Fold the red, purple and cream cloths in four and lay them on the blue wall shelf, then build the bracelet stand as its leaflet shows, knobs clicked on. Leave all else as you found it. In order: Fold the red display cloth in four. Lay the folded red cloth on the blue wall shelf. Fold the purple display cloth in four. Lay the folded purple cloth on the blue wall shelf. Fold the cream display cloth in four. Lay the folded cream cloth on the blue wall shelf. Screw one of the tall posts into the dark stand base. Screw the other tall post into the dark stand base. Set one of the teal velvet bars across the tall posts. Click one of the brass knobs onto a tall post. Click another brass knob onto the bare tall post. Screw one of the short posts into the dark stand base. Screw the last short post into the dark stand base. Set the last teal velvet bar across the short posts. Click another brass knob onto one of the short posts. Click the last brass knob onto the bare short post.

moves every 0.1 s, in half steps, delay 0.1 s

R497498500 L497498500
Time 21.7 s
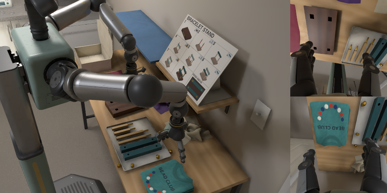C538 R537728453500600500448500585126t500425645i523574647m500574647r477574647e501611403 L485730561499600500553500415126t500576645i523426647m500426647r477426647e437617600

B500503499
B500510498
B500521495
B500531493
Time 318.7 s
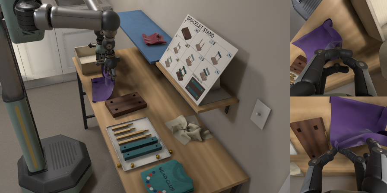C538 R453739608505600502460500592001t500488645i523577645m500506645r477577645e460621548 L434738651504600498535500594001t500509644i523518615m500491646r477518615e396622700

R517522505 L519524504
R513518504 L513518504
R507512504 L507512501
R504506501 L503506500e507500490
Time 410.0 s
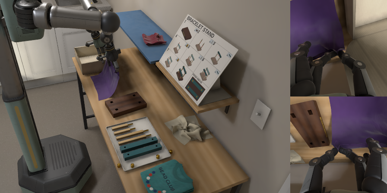C538 R458727615520598509460500592000t500490644i523577645m500508646r477577645e460620545 L436727666531592522489480597000t500507646i523422645m500490648r477420645e388623708

R494480495 L493480502
R496488496 L494488500500498503500
R498494496
hold
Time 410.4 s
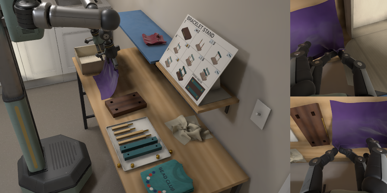C538 R457723614519598509460500592001t500490644i523577645m500508646r477577645e460618545 L434722666529593521488482598000t500507646i523422645m500490648r477420645e387621709

hold
hold
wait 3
R501502499e499498507 L500502503501500499500
R506506500e500498506 L503506503
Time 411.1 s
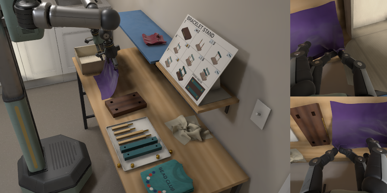C538 R457722614519598508460500592001t500490644i523577645m500508646r477577645e460617545 L435722666529593521488482598000t500507646i523422645m500490648r477420645e388621709

R511510502 L504512504503500497500
R517518502 L509518505504500493500
R521526506500500497500 L511526505505500491500
R521532506 L513530507507498490500
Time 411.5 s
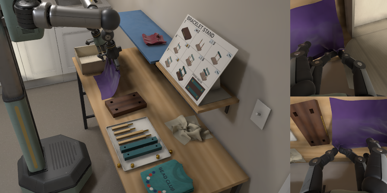C538 R460725615519598508460500592001t500490644i523577645m500508646r477577645e460618546 L437725667532592523487480597000t500507646i523422645m500490648r477420645e388622709

R517534505501500496500 L510534504505498489500
R513534504 L506536503505500489500
R506538500501500496500 L501538501504500490500
R500540497501500496500 L499538501504498493500
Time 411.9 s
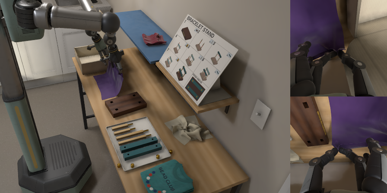C538 R464733617521597509460500592000t500490644i523577645m500508646r477577645e459623548 L439733667538589526485478596000t500507646i523422645m500490648r477420645e388628707

R494542495501498496500 L494542500501496496500
R493540493503500494500 L493542499498496496500e498524493
R488536492e496522504 L490536499498496496500
R483530489501500496500e497516503 L487528499497496497500
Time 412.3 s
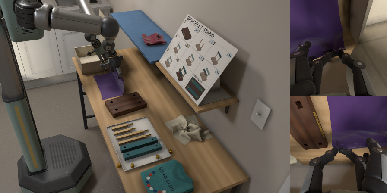C538 R463742616524596510460500592000t500490644i523577645m500508646r477577645e458628548 L439741667541587527482478596000t500507646i523422645m500490648r477420645e388633706

R474522487501502496500 L480522495497494497500
R466518484503502497500 L473518494496494499500
R463518481503502497500 L467516488494494497500
R460518479 L464516488494494497500
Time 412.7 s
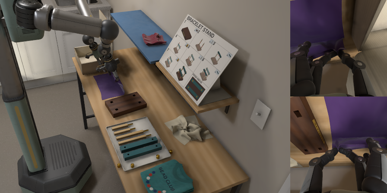C538 R457746614526596512461499592000t500490644i523577645m500508646r477577645e458632548 L435746666541587526478482596000t500507646i523422645m500490648r477420645e386637706

R458516480500504497500 L466518487496496499500
R461516483501504496500 L467518488496496499500
R463520484503502497500 L469518490496496499500
R466520484e496514499 L469520490497494497500e496514499
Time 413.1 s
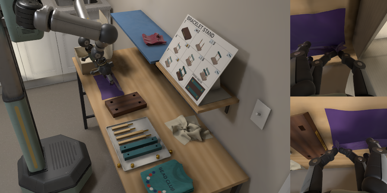C538 R449750610529595512463499593000t500490644i523577645m500508646r477577645e457636547 L428750663541588524475486596000t500507646i523422645m500490648r477420645e384641707

R467520483503502497500e494514503 L469522490499494499500
R467520483 L470522488499496499500
R468522484500500497500 L471520490497496497500
R468524487500500497500 L470522491496496499500
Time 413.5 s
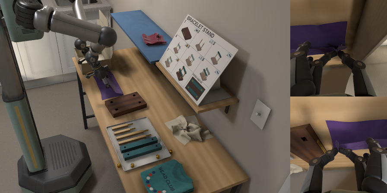C538 R442754607530594513464498593000t500490644i523577645m500508646r477577645e456640546 L422754661542588524471488595000t500507646i523422645m500490648r477420645e382644706

R470526488501502499500 L471524492
R474526487 L474526492499498499500
R480524486500502500500 L477524492499498499500
R483520489 L483518495499498499500e490514502
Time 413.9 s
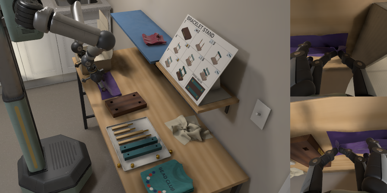C538 R436760605531594513465498594000t500490644i523577645m500508646r477577645e454645547 L416760659542588522469490595000t500507646i523422645m500490648r477420645e381647706

R488514492 L489512498499500499500e486512506
R493508496 L492508500e486510506
hold
L497500500
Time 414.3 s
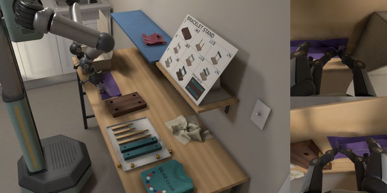C538 R434763604531594513466498594000t500490644i523577645m500508646r477577645e453648547 L414762658542588521469492595000t500507646i523422645m500490648r477420645e378650707

R500500497
hold
hold
R500500494 L499500499
R500500492 L498500493499498501500
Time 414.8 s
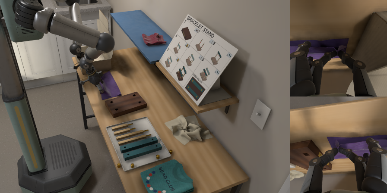C538 R434763604531594513466498594000t500490644i523577645m500508646r477577645e452648547 L414762658542588521469492595000t500507646i523422645m500490648r477420645e378650707

R501498484499500499500 L501498487497498503500
R501498479497500497500e499506483 L502498483496498504500
R499500477496500499500e495512479 L502500480496498507500
R499500480496500499500e495512482 L502500480495496509500
